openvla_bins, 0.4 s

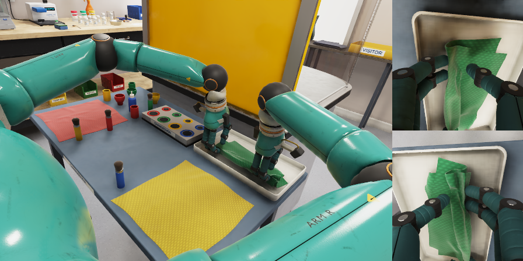R 197 109 689, 11 76 64, -69 52 -50, 21, tips 0 -20 146, 12 18 147, -12 19 147. L 71 44 791, 11 76 64, 68 -52 51, 23, tips 0 21 145, 12 -20 147, -12 -19 146. Base. Camera 470, 7 -86 -50

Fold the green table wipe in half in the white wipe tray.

128 125 126 126 127 130 65 128 124 128 128 132 128 128 132 128 128 125 126 127 127 129 68 128 131 128 128 125 128 128 125 128 128 128 128
